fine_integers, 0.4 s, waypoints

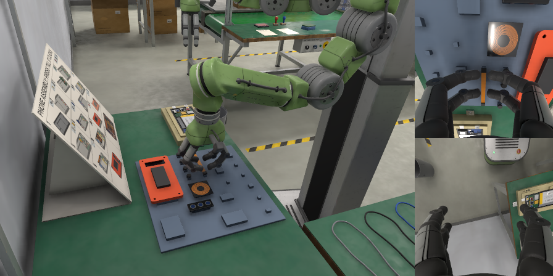R 472 -241 213, 0 0 -100, 0 100 0, 126, tips 18 -74 147, 18 74 147, -18 74 147, -18 -74 147. L 470 286 22, 2 -7 -100, 97 23 0, 10, tips 18 13 131, 18 -13 131, -18 -13 131, -18 13 131. Camera 558 938 537, -12 -83 -54, -99 12 5
47169,-24063,21289,-1,-31397,2,12610,1842,-7383,14667,1842,7365,14673,-1842,7365,14673,-1842,-7365,14673,47007,28550,2231,19113,24230,-616,1049,1834,1319,13065,1842,-1330,13096,-1842,-1294,13063,-1842,1346,13055

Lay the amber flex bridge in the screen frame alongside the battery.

47163,-24058,21305,1,-31398,-12,12610,1842,-7381,14668,1842,7362,14674,-1842,7362,14674,-1842,-7362,14674,46935,28436,1239,19115,24230,-625,1051,1835,1294,13122,1842,-1358,13111,-1842,-1366,13086,-1842,1368,13063
